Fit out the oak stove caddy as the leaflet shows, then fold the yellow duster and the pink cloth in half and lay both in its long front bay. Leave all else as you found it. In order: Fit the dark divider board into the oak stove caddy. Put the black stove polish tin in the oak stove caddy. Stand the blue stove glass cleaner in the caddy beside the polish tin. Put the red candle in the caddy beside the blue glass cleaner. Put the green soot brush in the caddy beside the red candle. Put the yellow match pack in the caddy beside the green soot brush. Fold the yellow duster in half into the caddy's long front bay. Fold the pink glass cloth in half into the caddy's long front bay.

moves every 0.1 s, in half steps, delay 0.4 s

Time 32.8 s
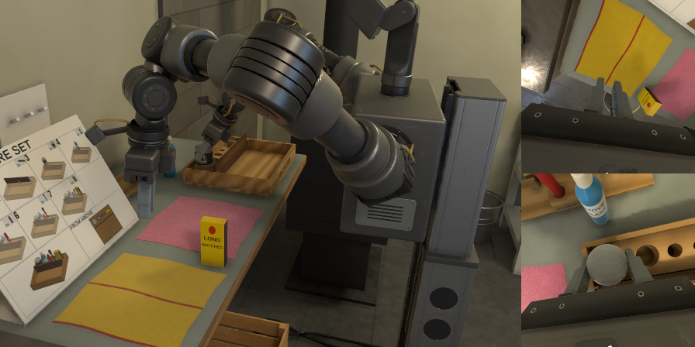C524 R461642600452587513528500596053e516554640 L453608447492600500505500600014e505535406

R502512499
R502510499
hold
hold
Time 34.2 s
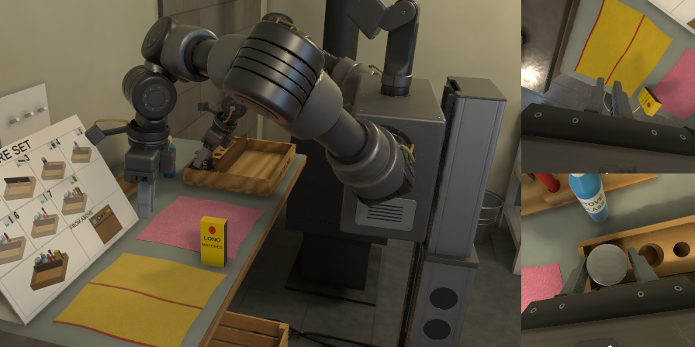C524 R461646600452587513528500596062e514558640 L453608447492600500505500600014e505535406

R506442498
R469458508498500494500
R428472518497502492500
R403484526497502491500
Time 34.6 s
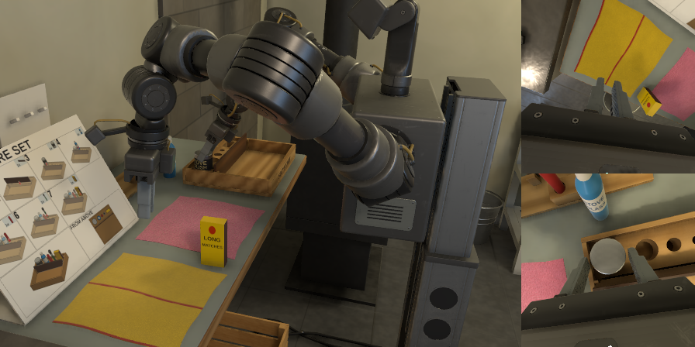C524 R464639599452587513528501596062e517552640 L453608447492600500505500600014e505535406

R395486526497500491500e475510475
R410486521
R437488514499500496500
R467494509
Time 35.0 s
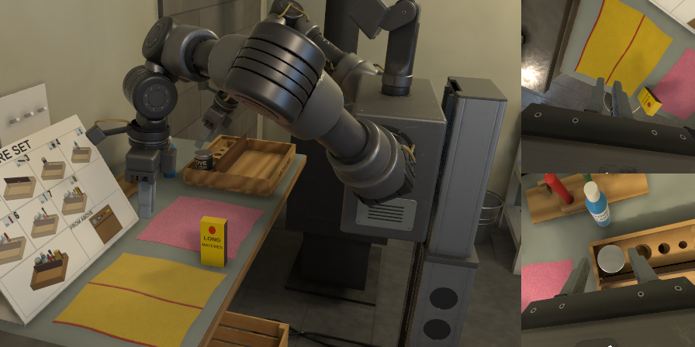C524 R460630600455588513528500596062e519547639 L453608446492600500505500600014e505535406

R485496505
hold
R500500500
hold
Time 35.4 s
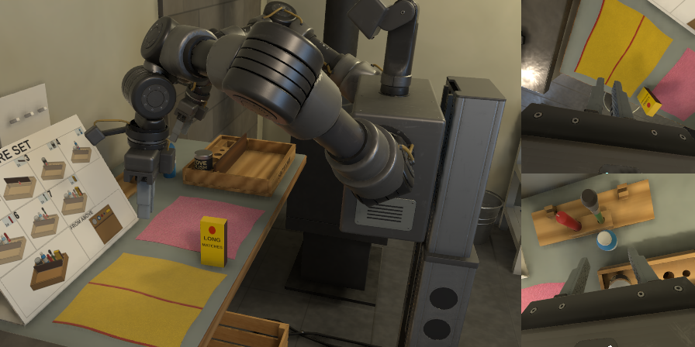C524 R443628603460591512528500596062e515549634 L453608446492600500505500600014e505535406

R500502500500500500493
R496510501
R491524503
R485540505500498500497
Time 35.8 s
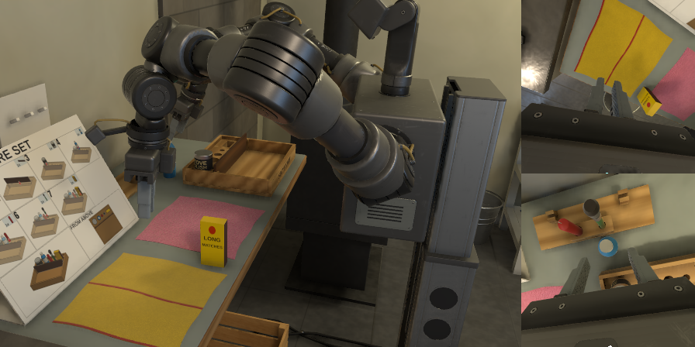C524 R441628604460591512528500596062e514550634 L453608447492600500505500600014e505535406

R479550507
R477554508
R477552508
R481542506
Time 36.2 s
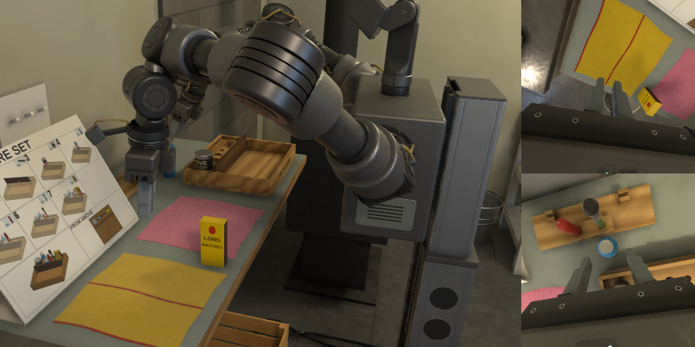C524 R440630604460591512528500596055e513551634 L453608447492600500505500600014e505535406

R487530506
R494516502501500502500
hold
hold
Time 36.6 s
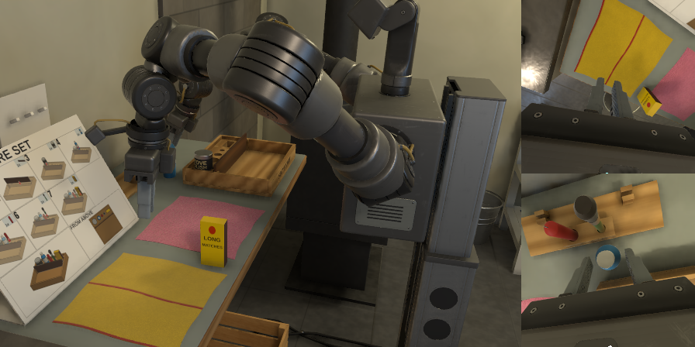C524 R436640605460591512527500596053e509558633 L453608447492600500505500600014e505535406

R500500500500500500493
hold
hold
R500498500500500500493
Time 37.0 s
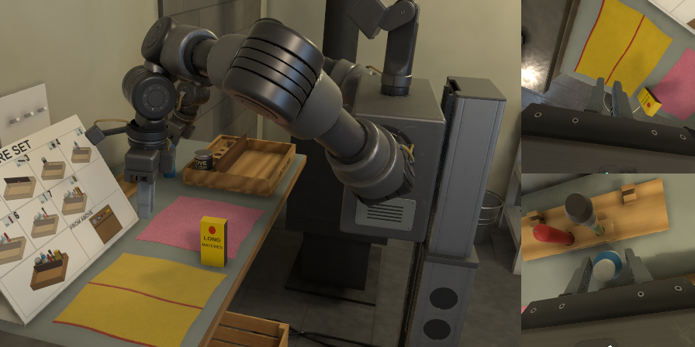C524 R434644606459591512528500596053e508561633 L453608447492600500505500600014e505535406

R502498499500500500493
R502498499500500500493
R500500500500500500493
hold
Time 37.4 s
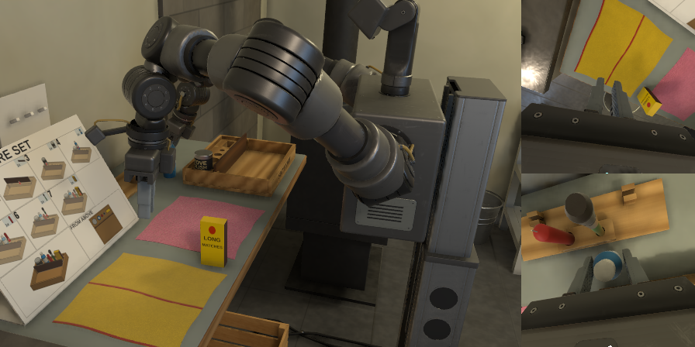C524 R434644606459591512528500596046e508561633 L453608447492600500505500600014e505535406

hold
hold
hold
hold
hold
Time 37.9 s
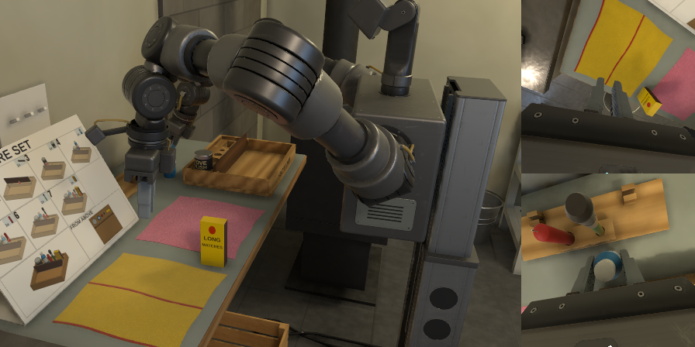C524 R434644606459591512528500596039e508561633 L453608447492600500505500600014e505535406

hold
R500488500
R502474499
R507452502
R518434503
R531418504
R547410508e543438515
R559412512e554438522
R564424517e558446529
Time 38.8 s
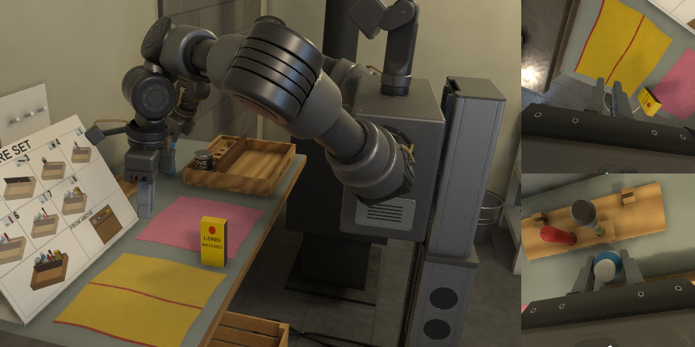C524 R434639606459591512528500596039e509558633 L453608447492600500505500600014e505535406

R561450518
R551474519
R547494520
R547504520
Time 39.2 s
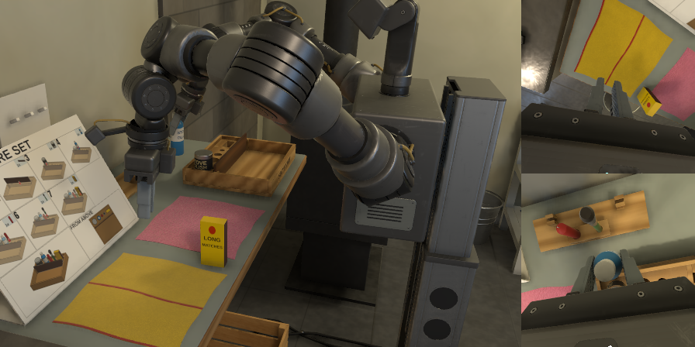C524 R444621608459590512528500596039e520545638 L453608447492600500505500600014e505536406

R551512521
R553518520
R544524517
R533530512
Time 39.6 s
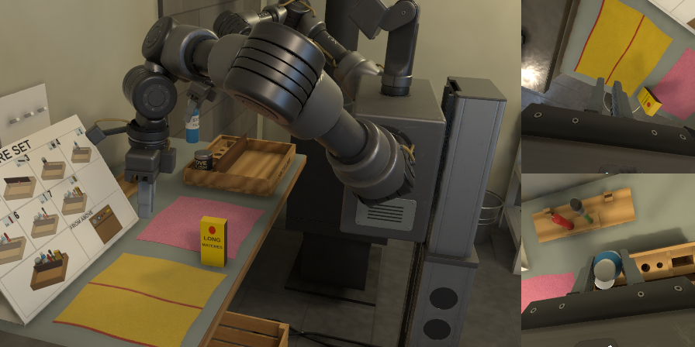C524 R454617612459591512528500596039e527543645 L453608447492600500505500600014e505536406

R523542507
R518552504
R511550503
R507538502500502500500
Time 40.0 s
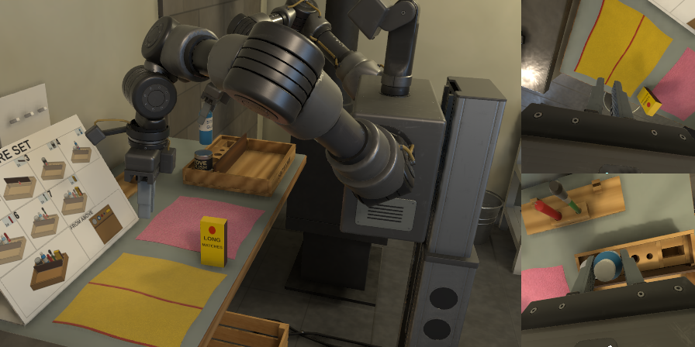C524 R463621616459591512528500596039e532545651 L453608447492600500505500600014e505536406

R503520501
hold
hold
hold
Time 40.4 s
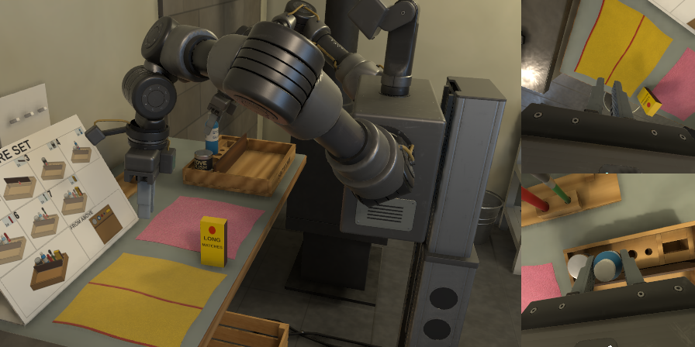C524 R466630617459591512528500596039e530551653 L453608447492600500505500600014e505536406

hold
R502502499e499494496
R501506497500498500500
R501508497
R500510500
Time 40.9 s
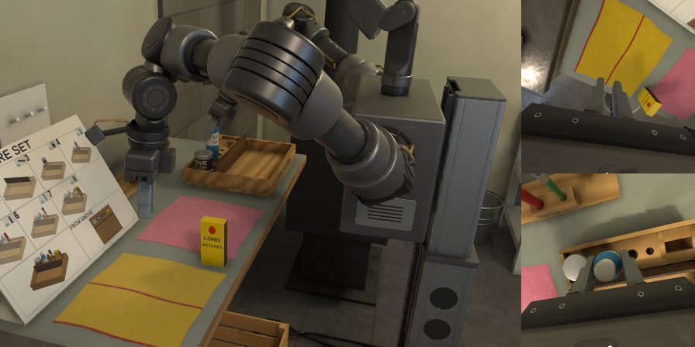C524 R466631617459591512528500596039e530551653 L453608447492600500505500600014e505536406

R500510500
R500512500
R502512499
R502512499
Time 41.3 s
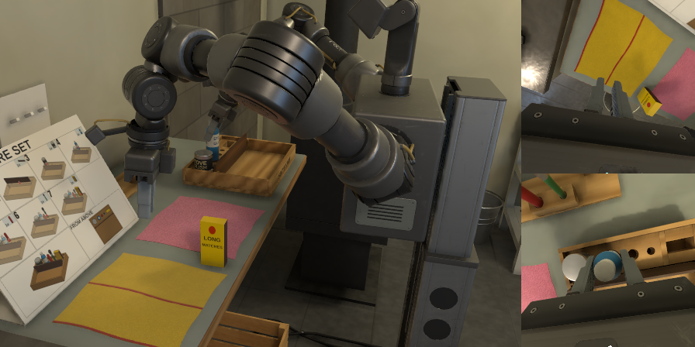C524 R466633616459591512528500596039e530551653 L453608447492600500505500600014e505535406

R500512500
R500512500
R500512500
R500512500
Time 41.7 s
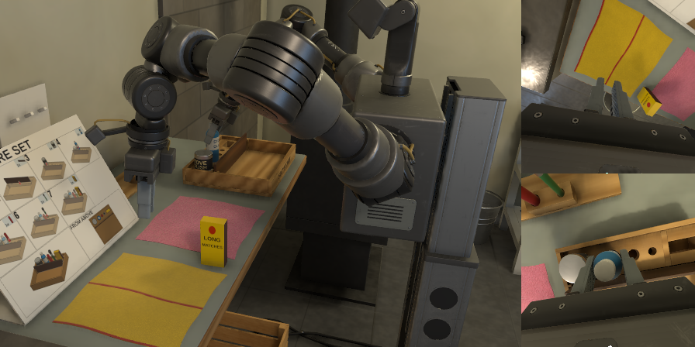C524 R466636616459591512528500596039e529553653 L453608447492600500505500600014e505535406

R500512500
R500512500
R502510499
R502508499
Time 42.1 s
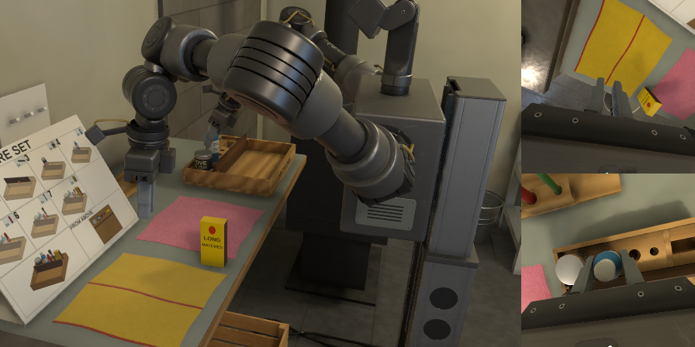C524 R466638616459591512528500596039e528554654 L453608447492600500505500600014e505535406

hold
hold
hold
R500500500500500500510
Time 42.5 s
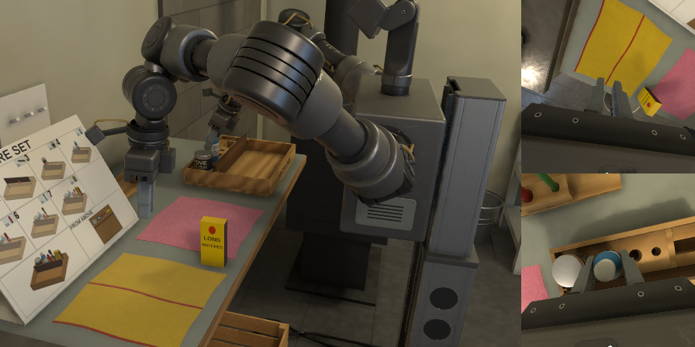C524 R466640616459591512528500596039e527556654 L453608447492600500505500600014e505535406

hold
hold
hold
R502498499
R506486498
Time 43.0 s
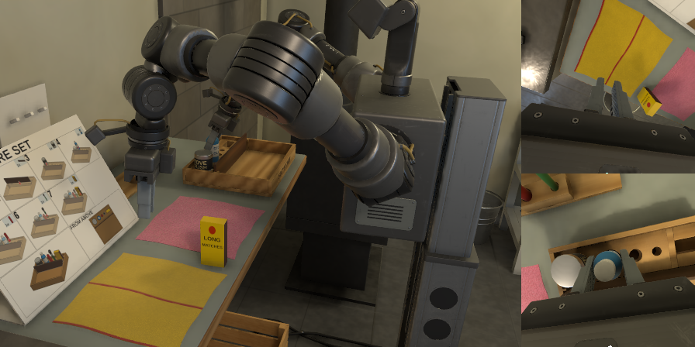C524 R466641616459591512528500596039e527556654 L453608447492600500505500600014e505535406

R513472496
R522452495
R528436491500500500496
R530428490e534448493
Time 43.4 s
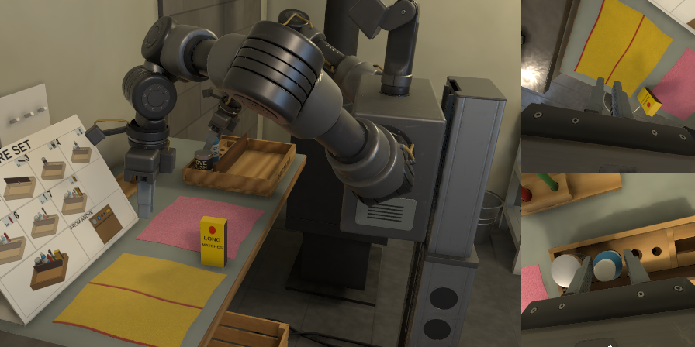C524 R466640616459591512528500596049e527556654 L453608447492600500505500600014e505535406

R528430491e535446491
R517442494503498501500e532450487
R500456494e521458487
R472476486501496504500e497474478
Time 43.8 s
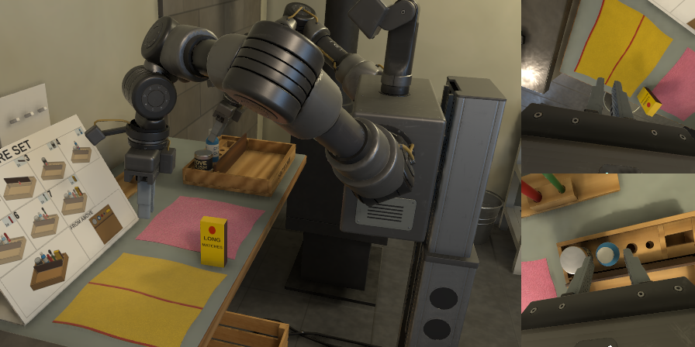C524 R470631615459591512528500596047e531551654 L453608447492600500505500600014e504535406

R445490474500494506500e472490471
R418506462501492508500e446512463
R401516457503490509500e432528459
R392522454503490509500e425534451
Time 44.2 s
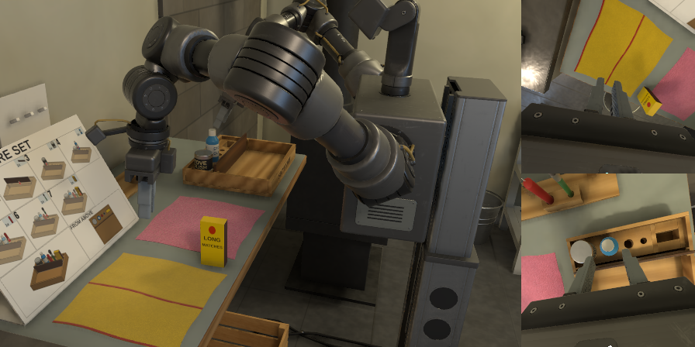C524 R472620613458590512526499596045e536540651 L453608447492600500505500600014e505535406

R391524452501490510500e429534450
R393524451501490510500e434532446
R396526452502490512500e437534445
R398524454502490512500e443534443
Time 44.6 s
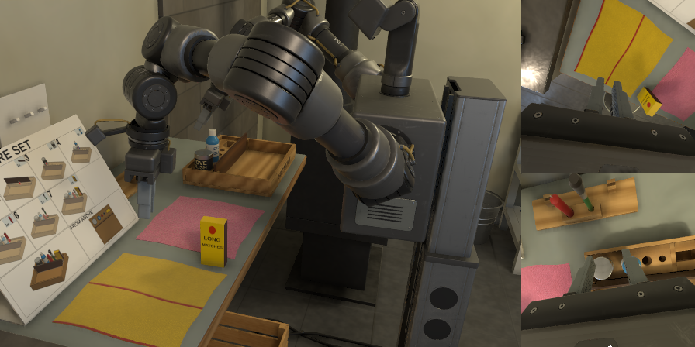C524 R454622605452587510520499598045e525544643 L453608447492600500505500600014e505536406

R406522457501492510500
R429516469501494508500
R456510481
R480504492
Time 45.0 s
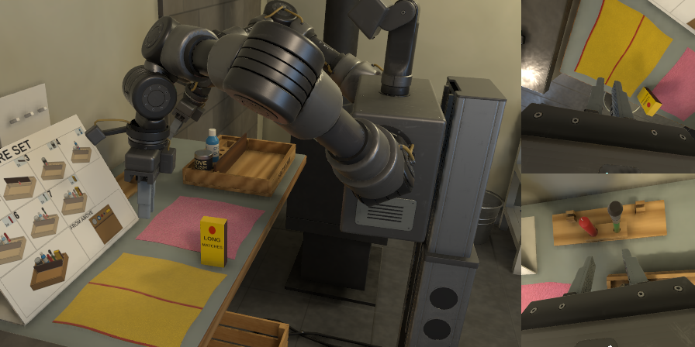C524 R434627596446584508514500599045e512550631 L453608447492600500505501600014e505535406

hold
hold
hold
R498502501500500500493
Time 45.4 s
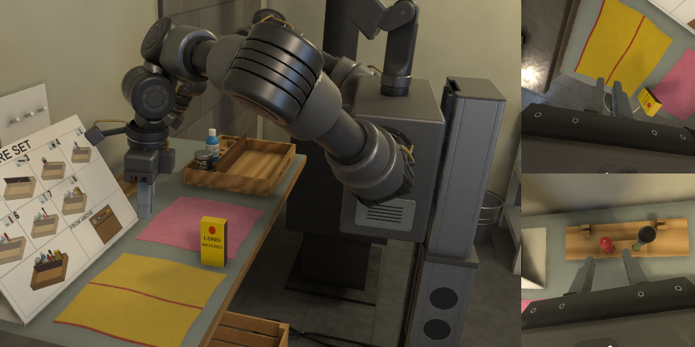C524 R424629591444582507511500599045e507554626 L453608446492600500505500600014e505536406

R494508502
R487518504501498502500
R478532505501498502493
R470544506
R466548505
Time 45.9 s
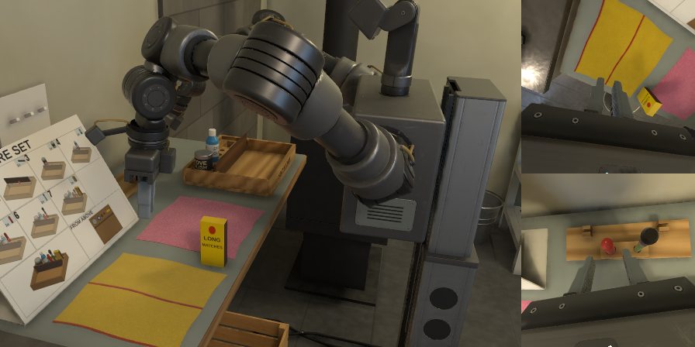C524 R423629591443582507511500599045e507554625 L453608447492600500505500600014e505536406

R465548503
R471538501
R480528502
hold
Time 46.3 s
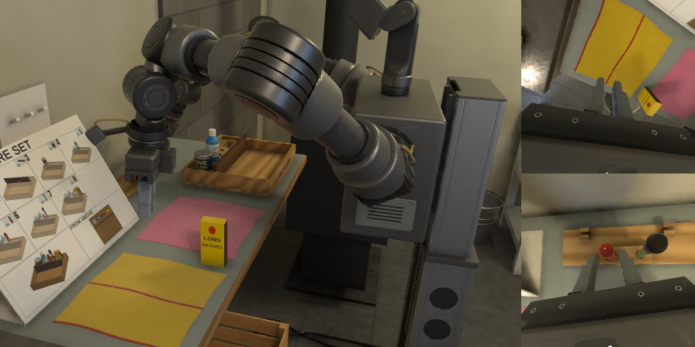C524 R419636592443582506511500599036e505559624 L453608447492600500505500600014e505536406

hold
R500500500
R500500500500500500493
hold
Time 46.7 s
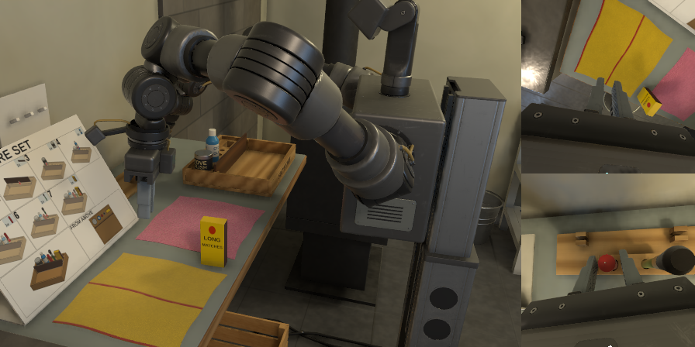C524 R414643592443582506510500599036e501565622 L453608447492600500505500600014e505536406

hold
R501500502500500500493
hold
R502500499500500500493
hold
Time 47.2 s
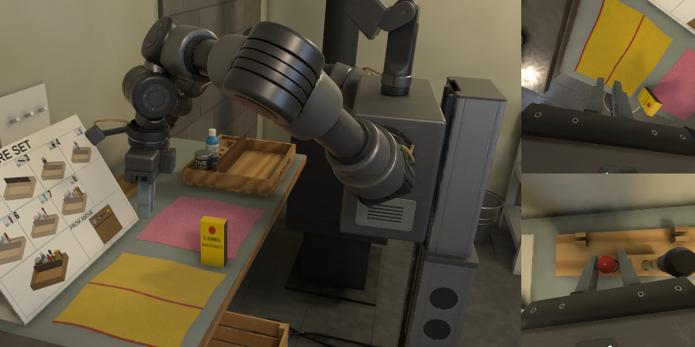C524 R414643592443582506510500599029e501566621 L453608447492600500505500600014e505536406

hold
R500500500
R500500500498500501493
R500500500498500501504
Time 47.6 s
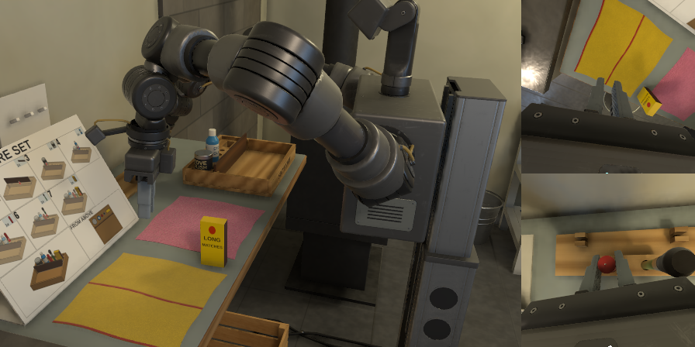C524 R414643592443582507511499599022e501566621 L453608447492600500505500600014e505536406

hold
hold
hold
hold
R500486500
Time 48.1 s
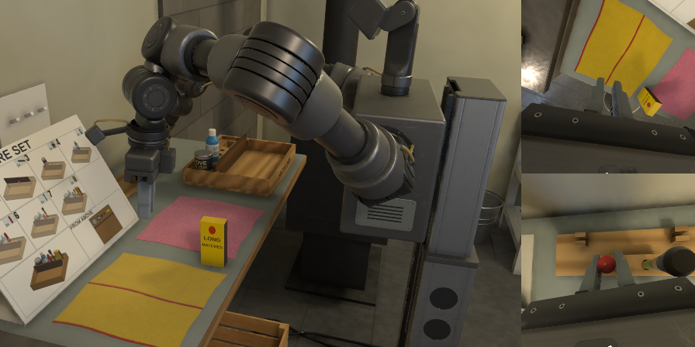C524 R414643592442582506510500599022e501566622 L453608447492600500505500600014e505536406

R500470500
R503448501
R509434501500498500500
R526424502500488500500e530444520
R545420508502480499500
R565416512500472500500
